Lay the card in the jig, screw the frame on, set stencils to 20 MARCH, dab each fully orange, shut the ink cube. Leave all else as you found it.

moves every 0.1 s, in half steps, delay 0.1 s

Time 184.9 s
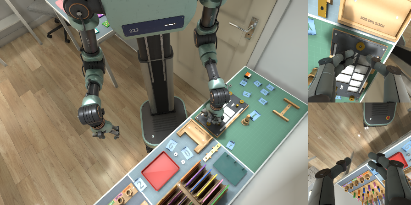C560 R422717330500600500599500512041t500470645i512528647m488528647e408676406 L549752361500600500408500540029t500524645i512478646m488477646e539676438

L483498483498444501500
L493500492500468500500
hold
hold
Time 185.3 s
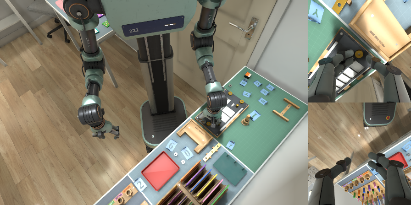C560 R422717330500600500599500512041t500470645i512528647m488528647e407676406 L546752359500600500401500514029t500524645i512478646m488477646e537677436

hold
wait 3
L501510502
L503522501
L503522501
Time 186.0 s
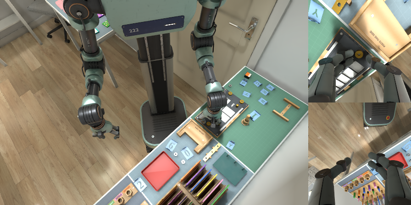C560 R421717330500600500599500512041t500470645i512528647m488528647e407676406 L547753359500600500401500515029t500524645i512478646m488477646e537677435

L503516501
L501510502
hold
hold
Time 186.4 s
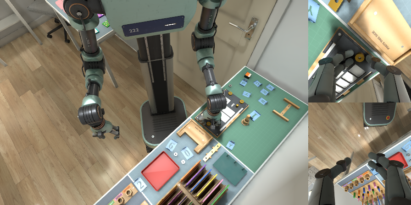C560 R422717330500600500599500512041t500470645i512528647m488528647e407676406 L547757359500600500401500515029t500524645i512478646m488477646e538677435

hold
Lt500495500i500504500m500504500
hold
Lt500495500i500504500
Lt500495500i500505500m500504500
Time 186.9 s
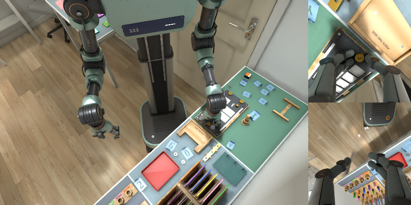C560 R422717330500600500599500512041t500470645i512528647m488528647e407676406 L547757359500600500401500515022t500520645i512481646m488480646e538677435

Lt500495500
Lt500501500i500504500m500504501
Li500505500m500504500
Li500500501m500504500
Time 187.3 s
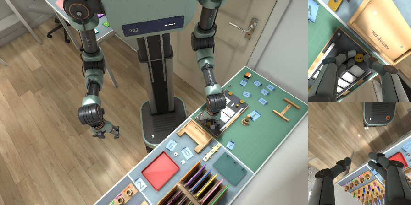C560 R421717330500600500599500512041t500470645i512528647m488528647e407676406 L547757359500600500401500515017t500519646i512485647m488484647e538677435

Li500499500m500505500
Lm500505500
Lt500491497i500508497m500506498
Lt500483494i500514495m500510495
Lt500484493m500511494
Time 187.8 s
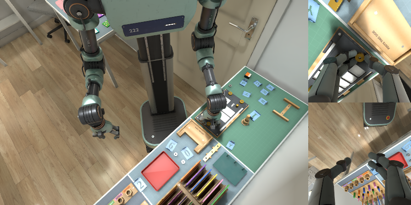C560 R422717330500600500599500512041t500470645i512528647m488528647e408676406 L547757359500600500401500515013t500517645i512487646m488488646e538677435

Lt500484493i500513495m500512494
L501498502500510500500m500511495
L501498502500530500500
L501498502500546500500t500484493i500514495m500512495
L501498502500550500500t500481492i500516494m500513495
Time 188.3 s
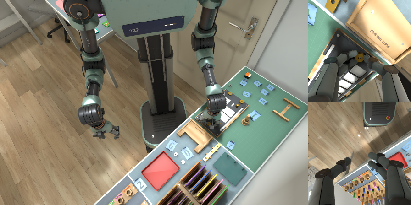C560 R422717330500600500599500512041t500470645i512528647m488528647e407676406 L547757359500600500406500533012t500517645i512487646m488488646e538677435

L501498502500552500500t500479490i500517493m500515493
L501498502498552501500t500478489i500518492m500516493
L500498500498544501500i500519491m500514494
L499498498500530500500i500520491m500512495
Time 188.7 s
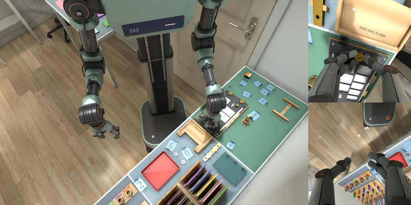C560 R422717331500600500599500512041t500470645i512528647m488528647e407676406 L547757359500600500422500562010t500516645i512486646m488491645e538677435

L497498499500520500500m500510495
L498498501500494500500
Li500522490
hold
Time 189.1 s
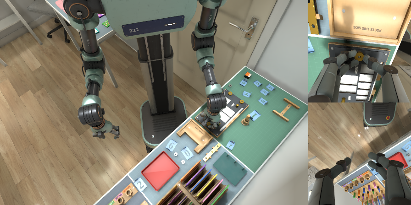C560 R422717330500600500599500512041t500470645i512528647m488528647e408676406 L547757359500600500425500566010t500516644i512485647m488491645e538677435

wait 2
Lt500486494i500515494m500507497
Lt500497499i500504499m500502499
Lt500501500i500499500m500499500
Lt500502500i500498500m500498500
Lt500503500i500497500m500497500
Li500497500m500497500
Lt500502500m500497500
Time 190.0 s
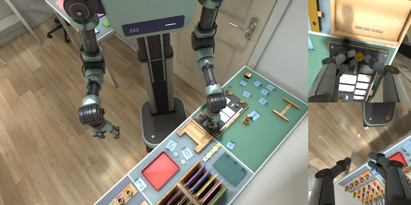C560 R422717330500600500599500512041t500470645i512528647m488528647e408676406 L547757359500600500425500566017t500520645i512482647m488488645e538677435

Lt500499500i500498500
Lm500498500
hold
Lm500500499
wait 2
Lm500501500
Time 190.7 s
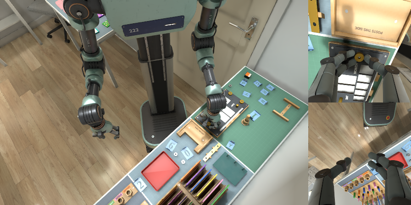C560 R422717330500600500599500512041t500470645i512528647m488528647e407676406 L547757359500600500425500566019t500519645i512481647m488485645e538677435

Lt500500501i500502500m500498502
L501488502t500496499i500504499m500500501
L503474503t500488496i500510497m500506498
L532468512500504500500t500485494i500512496m500511496
L571472528500508500500t500487495i500511497
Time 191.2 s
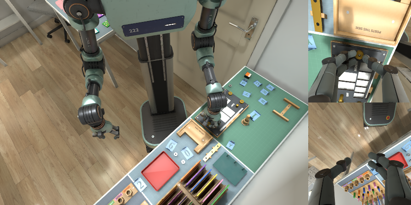C560 R421717330500600500599500512041t500470645i512528647m488528647e407676406 L549752360500600500425500567003t500510642i512489644m488489644e540677437

L571480526t500507503i500496502m500495502
L534492513t500511505
L508498504i500492503
L496498501500502500500
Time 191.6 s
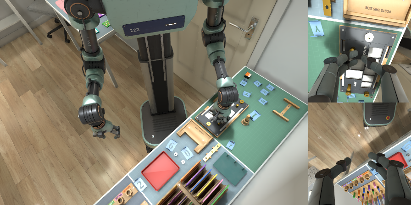C560 R422717331500600500599500512041t500470645i512528647m488528647e408676406 L559750363500600500427500568012t500515645i512486646m488486646e550675440

Lm500499501
hold
hold
L513466506
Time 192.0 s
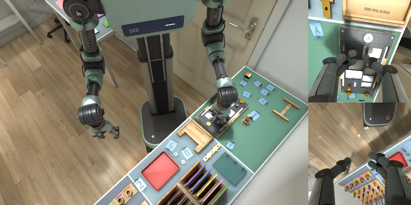C560 R421717330500600500599500512041t500470645i512528647m488528647e407676406 L558750363500600500428500569014t500516645i512485646m488485647e550675441

L527438512500502500500
L559452524500506500500
L588482535500508500500
L605498540500510500500
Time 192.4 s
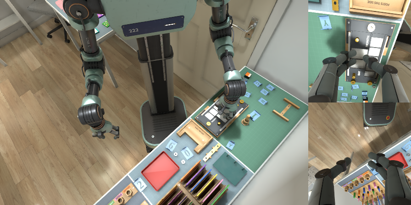C560 R421717330500600500599500512041t500470645i512528647m488528647e407676406 L570741368500600500430500572014t500516645i512485646m488485647e567670446

L605506540500510500500
L605508540500510500500
L603506540500508500500
L605504540500508500500
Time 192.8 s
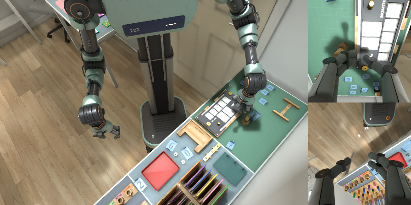C560 R422717330500600500599500512041t500470645i512528647m488528647e407676406 L593743376500600500436500576014t500516645i512485646m488485647e590655450

L603504540498510501500
L601506541498510501500
L604506542500510500500
L603506540499510498500
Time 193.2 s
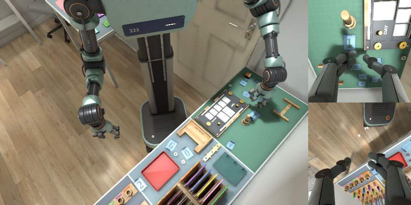C560 R422717330500600500599500512041t500470645i512528647m488528647e407676406 L616744385499600500441499581014t500516645i512485646m488485647e603641449

L602508538499510498500
L591520536500508500500
L571532528500506500500
L540544518499504498500
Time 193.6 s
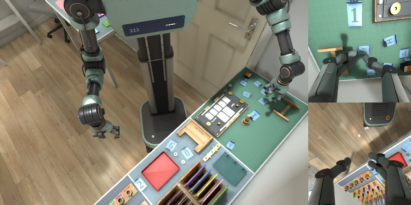C560 R422717330500600500599500512041t500470645i512528647m488528647e407676406 L636749392499600500446500584014t500516645i512485646m488485647e605641445

L511548507
L498530501
L496508501
hold
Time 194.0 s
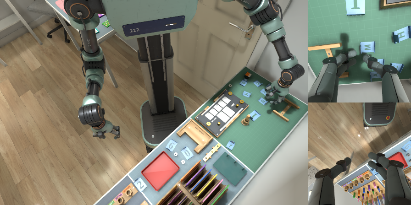C560 R422717330500600500599500512041t500470645i512528647m488528647e408676406 L638756392500600500447500585014t500516645i512485646m488485647e600648442

hold
hold
hold
hold
hold
